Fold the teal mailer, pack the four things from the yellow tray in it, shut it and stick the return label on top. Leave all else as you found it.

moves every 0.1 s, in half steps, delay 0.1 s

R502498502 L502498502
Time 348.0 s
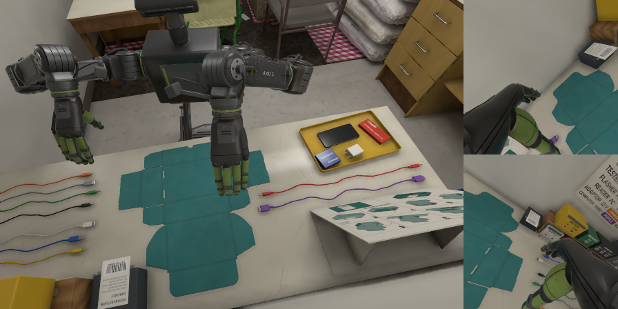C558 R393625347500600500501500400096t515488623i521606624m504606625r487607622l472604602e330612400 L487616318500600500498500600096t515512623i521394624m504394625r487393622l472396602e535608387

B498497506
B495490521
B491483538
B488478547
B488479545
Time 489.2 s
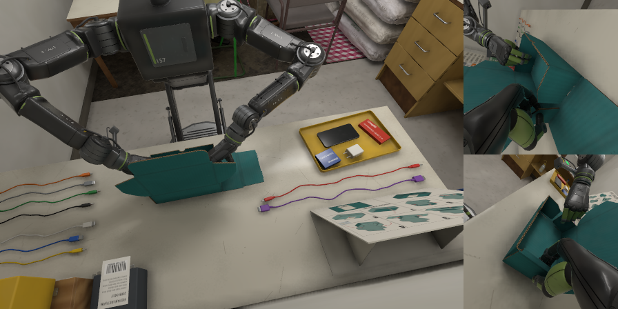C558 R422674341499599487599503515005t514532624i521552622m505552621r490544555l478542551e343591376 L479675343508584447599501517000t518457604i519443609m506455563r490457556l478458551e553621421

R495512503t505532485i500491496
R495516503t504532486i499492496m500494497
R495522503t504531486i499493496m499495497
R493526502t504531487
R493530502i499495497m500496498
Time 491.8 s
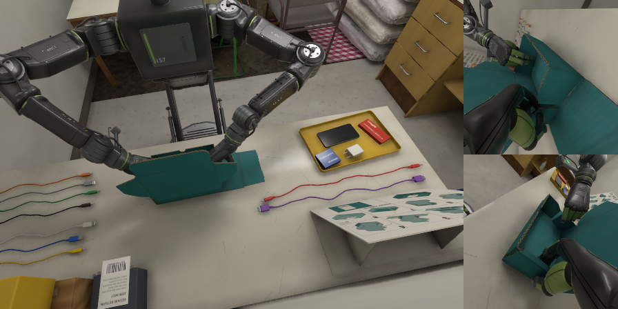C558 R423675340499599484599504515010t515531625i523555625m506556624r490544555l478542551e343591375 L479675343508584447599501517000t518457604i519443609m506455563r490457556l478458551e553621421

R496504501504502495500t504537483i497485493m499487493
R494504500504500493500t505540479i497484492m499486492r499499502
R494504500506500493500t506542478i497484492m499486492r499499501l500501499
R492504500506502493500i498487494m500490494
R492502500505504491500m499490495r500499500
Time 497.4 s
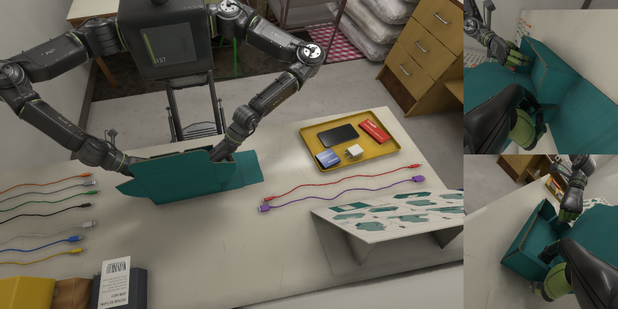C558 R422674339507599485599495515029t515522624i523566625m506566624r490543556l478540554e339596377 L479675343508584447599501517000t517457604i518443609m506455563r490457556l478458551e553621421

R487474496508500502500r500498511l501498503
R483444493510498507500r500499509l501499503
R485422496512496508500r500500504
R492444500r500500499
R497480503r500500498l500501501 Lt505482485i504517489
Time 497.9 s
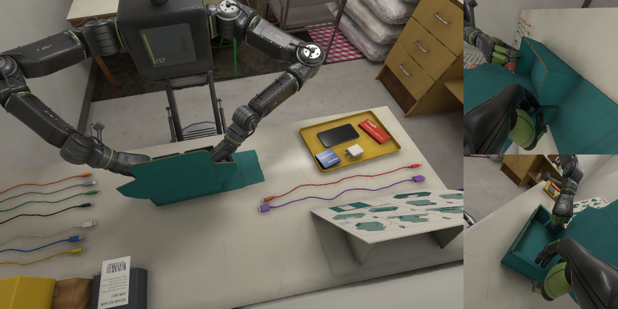C558 R418662338503600493599499517029t515524624i524568626m506568625r490540569l479538559e338590379 L479675343508584447599501517000t518457604i518443609m506455563r490457556l478458551e553621421

Lt504484487i503515491
Rr500500499 Lt504484486i503516490
Rr500500499 Lt504482484i504518488
Lt504481483i504519487
Lt504479483i504521487
R499498504 Lt504482486i503517490m500500499r500499499
Lt504486490i503513494l500500499
Lt504484488i503515492
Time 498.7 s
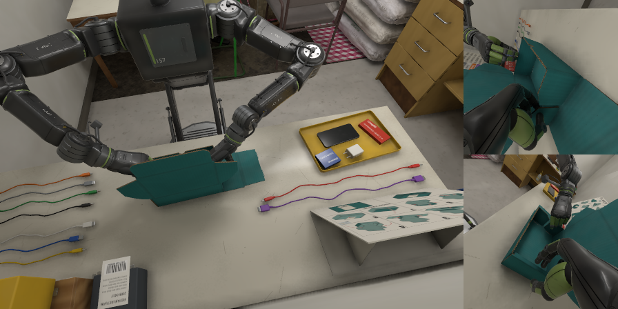C558 R418661339503600493599498517029t515524624i524568626m506568625r490540566l479539559e338590379 L479675343508584447599501517000t518457604i519443609m506455562r490457556l478458551e553621421

Lt504482486i504517490
Lt504481484i504519488m500500501l501500500
R522494504502498501500t500510501i500494500m500496501 Lt505479482i505521486l501500501
R560484507506496502500
R584490511510496503500t500505500i500494500m500495500
R583512515510498503500t500506500i500494500m500494500
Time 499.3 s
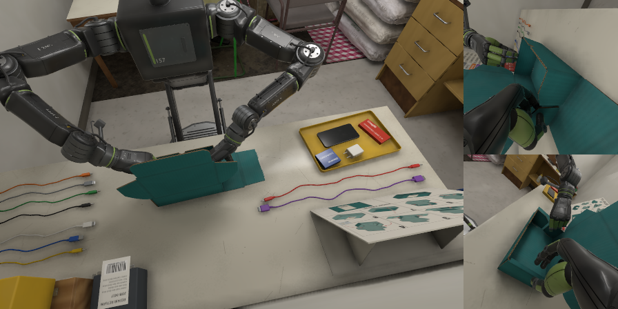C558 R427660340502600496598499518017t515532625i524563626m506565626r490540566l479539559e347589374 L479675343508584447599501517000t518457604i518444609m506455563r490456555l478458551e553621421

R566542517508498502500t499506500i500494500m500494500
R542568514504500501500t499505500i500494500m500494500
R520576510502500499500t500506499i500494499m500494499
R507570506t500506500i500494500m500494500
R501552504t500505500i500495500m500495500
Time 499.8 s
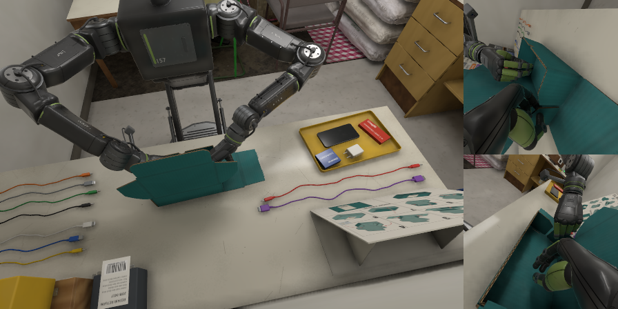C558 R440675343501600502598499519001t515539625i524554625m506556625r490540566l479539559e357598368 L479675343508584447599501517000t518457604i518444609m506455563r490456555l478458551e553621421

R499532504t500502500i499499500m500499500
R499520504t501512495i498494497m499494497r500500498l500500499
R497524503t502526488i496487494m499488493r500500497l500500498 Lt504482485i504517489m500500499
R499526504t505540477i495480490m498481489r500500497l501500497 Lt504482486
R501524504t505539476i495480490r500500497 Lt504481484i504519488
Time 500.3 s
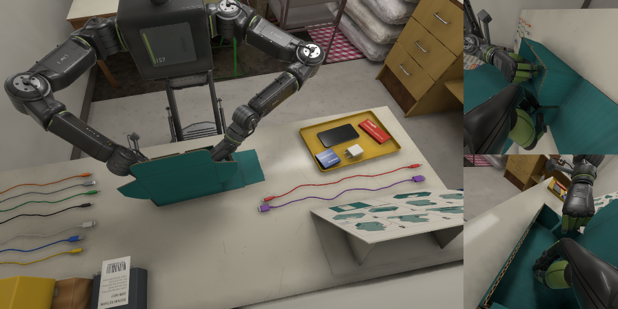C558 R440680343501600501598499519000t516544624i523551625m507549624r490540564l478539558e358600368 L479675343508584447599501517000t518457605i518444610m506455562r490456555l478458551e553621420

Rr500500497l501501498 Lt505479482i505521486
Rt504534480i496483491m499489492r500500497l500500498 Lm500500501
Rm499489493r500500497l500500498
Rr500500497l500500498
Rt506537477i496482490m499487491l500501498 Lt502488492i502511494
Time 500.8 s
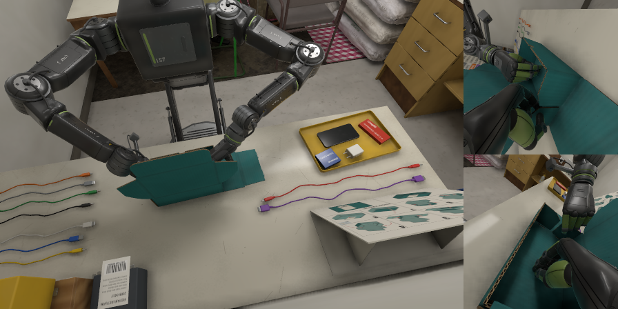C558 R440680343501600502598498519000t515546623i522550625m505547622r490540560l479540554e358600368 L479675343508584447599501517000t518457605i518444610m506455563r490456555l478458551e553621421

Rr500501498l500501498 Lt500500499i500501500m500500499
Rm499487492r500501498l500501498 Lt500502500i500498500
Rt505535479i496483491m499488492 L500500500t500504500i499496500
Rt505534480i496483492m499489493r500501499l500501499 Lt500511501i499490499m500501503r500501502l500501501
Lt500513502i499491498m500502507r500503504l501503503
Rt505535479i496482491m499488492r499502499 Lt500509502i500495498m500502508r500503505l501502506
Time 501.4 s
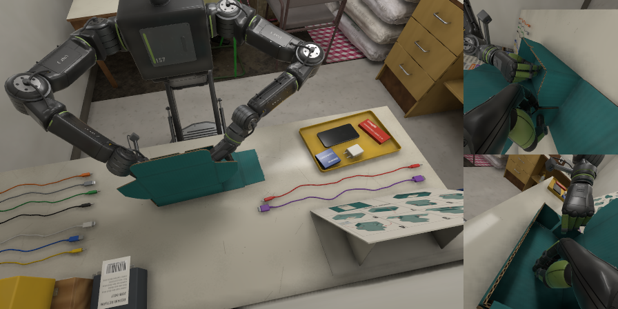C558 R440680343501600502598498519000t515546623i523550625m505546622r490541557l478541551e358600368 L478676343509584447599501517003t518465605i518437609m506455563r490457556l478458551e553621420

Rt505533481i496484492m499489493 Lt500504501m500501507r500502507l501501504
Rt505532482m499490493 Li500501500m500500503l500500502
Rt504531483i496485493m499491494 L502500499m500500504r500500504l500500502
Rt503528485i496488494m499492495r500500501l501500501 L502492499t499508500i499493500m500500505
Rt503527486 L502476499m500500506r500500502
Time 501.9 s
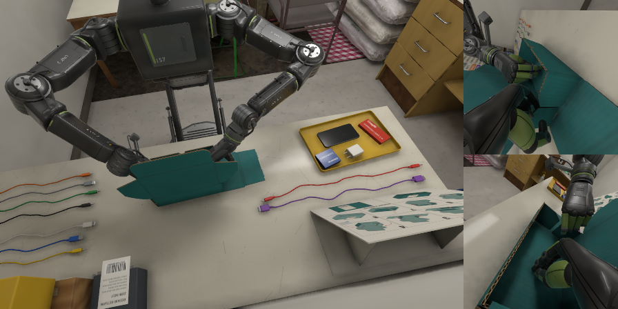C558 R440680342502600501598498519000t516546623i524548625m506546622r490543556l478542551e358600368 L478675344509584447599501517010t518471607i517435608m507457571r490460564l478460557e553621421

Rt503528486l501499501 L501456498t499509501i499490500m499499504l500500502
Rt504531481i493488494m499488493 L500438500502500501500t498507501i499493500m500499501
R495520505499500502500t505531480i494488494m500487492r500500499 L507446506510498503500m500500499
Rt505530481i494489494m499488492l500500499 L517472513519494507500t499503500l501500501
Rt504521488i496492496m500495497 L528492518527492514500m500500499
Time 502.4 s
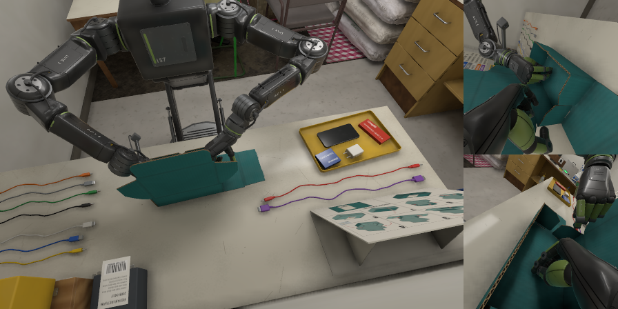C558 R441680343501600502598498519000t515554620i523544623m505542620r490542557l479541552e358600368 L480663344508587451598502518028t515483608i516423608m506456575r490460566l478460559e555615422

Rt505524485i496489494m500495497 L533496522531492517500
Rt505526483m499494496 L537498523533494516500
Rt505527482i495489494m500493496r500501500 L543500525533496516500
Ri496488494l500501500 L553508525529498516500
Rt504524484i497489495m499495497r500501498l500501499 L563524526527502514500e513510529
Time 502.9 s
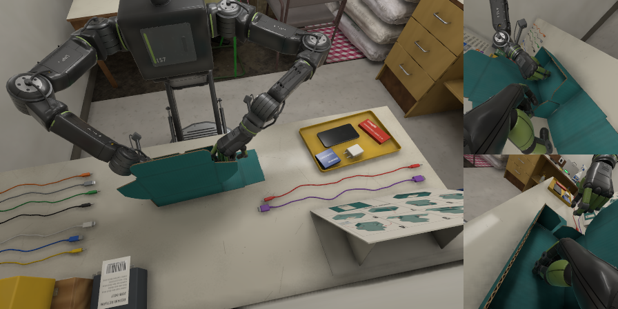C558 R441680344501600502598498519000t515555620i523544622m505541619r490543556l478541551e358600368 L490663352496598478596510526029t515484607i516422608m506456574r490460566l479460560e558616428

Rt503517490i498493498m500498500l500501498 L571542527524502511500e511514528
Rt501509495i501496500m499502503r500501498 L574556523520502510500e508518523
Rt500500499i503502501m499506506r500501498l500501498 L558548514514502508500
Rt498491502i502506502m499510507r500501500l500500501 L527522506
Rt498492503m498510507r500498504l501498504 L503504503
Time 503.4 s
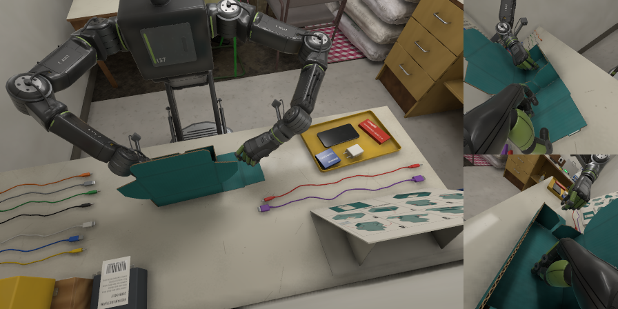C558 R441680343501600502598498519000t514552620i524543623m505539620r490544554l478543549e358600368 L507675358486599496595515526029t515484607i516422608m506456574r490460566l479460560e560620433

Rt498494503r500498506l501497506
R495520505t497495503i503505502r500498506l501498505 L498500499501500498500
Rt497493502i504506502r500499504l501499504
Rm497511507r500499503 L500498500
Rt496493502i504506502r500499503l500500503
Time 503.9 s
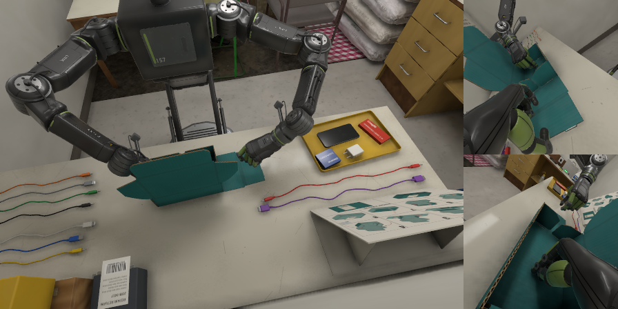C558 R441680343501600502598498519000t514551621i524544624m505539620r490541561l479540556e358600368 L507675358487599496596514526029t515484607i516422608m506456574r490460566l479460560e560620433

Rt496493502l500500502
Rt495493502m496511507r500500502
Ri505507502
Rt495493501
hold
Rt494494501i506507502m495512507
Rt494496501i506506502m495511508r500500499
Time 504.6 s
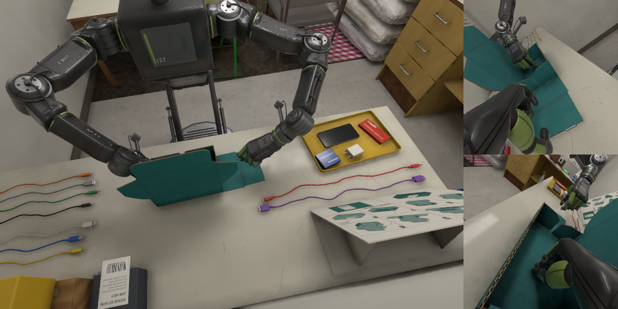C558 R441680343501600502598498519000t514550620i524544623m505538620r490541564l479540558e358600368 L508675358487599496596514526029t515484607i516422608m506456574r490460566l479460560e560620433

Rr500500498l500500499 L499514502
Rl500500498 L501546504
Rt493495501i506507502m494512507 L503560505
L499542502
Rl501500500 L498518501
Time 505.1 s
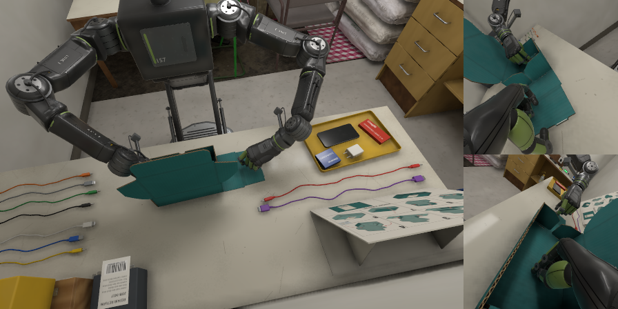C558 R441680343501600502598498519000t514550621i524544623m505537621r490541563l478540556e358600368 L508685359487599497596514526029t515484607i516422608m506456574r490460566l479460560e559624433

L498504501
L498502501
Lt501500500
hold
Rt493495500
R494522507
R494526507
R494528507t494496500i506507502
Rr500500499l500500499
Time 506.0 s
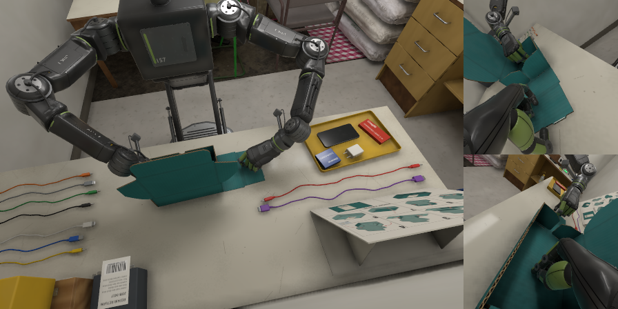C558 R441680343502600501598498519000t514550620i524543623m505537621r490541563l479540557e358600368 L508685359487599496596513526029t515484607i516422608m506456574r490460566l479460560e559624433

Lt501500500
Rr499501498
Lt502501500
hold
Rl500500499
L496502499
L490502499
L484504498
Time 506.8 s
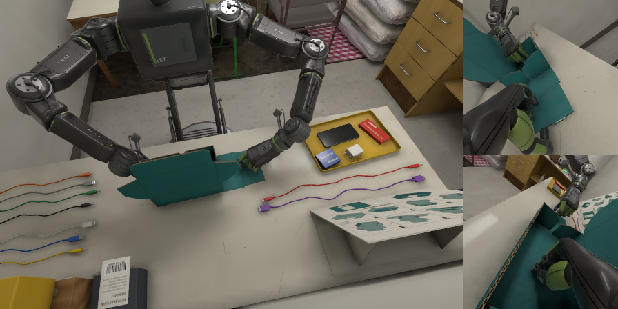C558 R441680343502600501598498519000t514549620i524543623m505537620r490541561l478540555e358600368 L507685359487599496596513526030t517484607i516422608m506456574r490460566l479460560e559624433

L482506497
L482506497t500499499
hold
Lt499497499
hold
Lt498496499
L484504498t498496498
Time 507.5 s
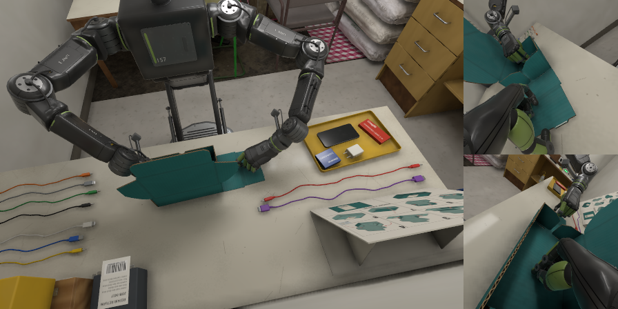C558 R441680343501600501598498519000t514549620i524542623m505536620r490541561l478540555e358600368 L506685359488599496596513527032t517486608i516422608m506456574r490460566l479460560e559624432

L484496498t498495498
L482484497
L480470496t498494498
L474460495t498493497e502480494
L467454493t498493496
L461454491
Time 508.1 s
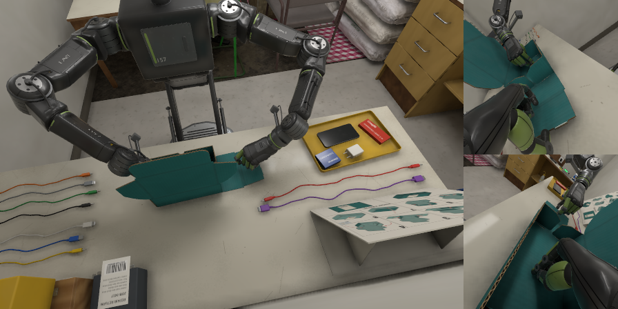C558 R440680343501600501598499519000t514549620i523542623m505536620r490541561l478540555e358600368 L504678358488599496595513527032t516486608i516422608m506456574r490460566l479460560e559621431

L455462491t498492496
L453472491t499493496
L457484492
L479496494
L524504505t499501500
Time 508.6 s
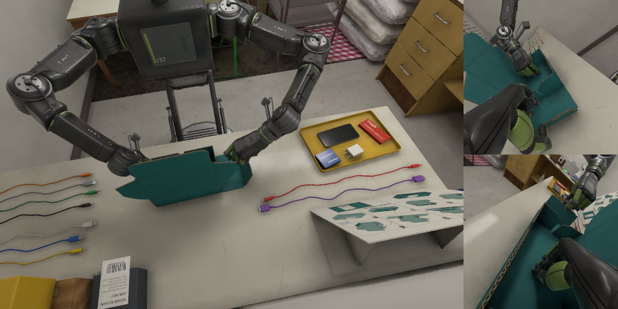C558 R440680343502600501598498519000t514549620i524542623m505536620r490541561l478540555e358600368 L496669356487599496596513526023t515477604i516422608m506456574r490460566l479460560e558618428

L556520514t499503501
L556548514t500505502
L539564509t501505502
L522562504e498518506
L508546500t501502501e497510497
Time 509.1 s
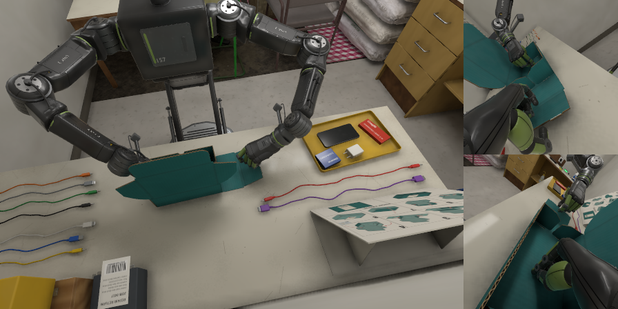C558 R440680343501600501598498519000t514549620i523542623m505536620r490541561l478540555e358600368 L508682359487599496596514526028t515483606i516422608m506456574r490460566l479460560e559623433

L500522500
hold
hold
L477500492
L458498486t499504504i499495506
